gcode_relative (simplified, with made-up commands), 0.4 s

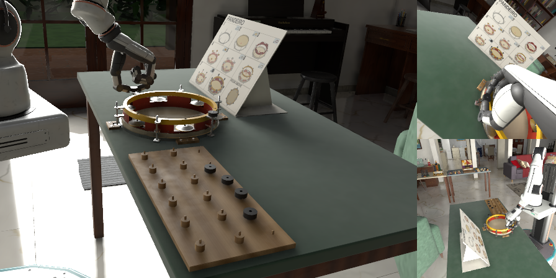R 494 146 55, -1 0 -100, 99 -15 -1, 7, tips 24 45 154, 25 86 156, 9 61 101, -14 57 90, -30 56 81. Base. Camera -146 -936 426, 61 69 -38, 76 -64 6

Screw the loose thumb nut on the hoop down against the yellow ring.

G91 G1 X-1.8 Y0.1 Z-0.1 A0.3 B-0.1 C-36.1 S0.0
M100 (thumb) 0.1 2.3 -0.4
M100 (index) 0.9 -2.9 -1.2
M100 (middle) 0.1 0.7 -6.0
M100 (ring) 0.1 1.0 -5.4
M100 (little) -0.5 1.0 -4.2
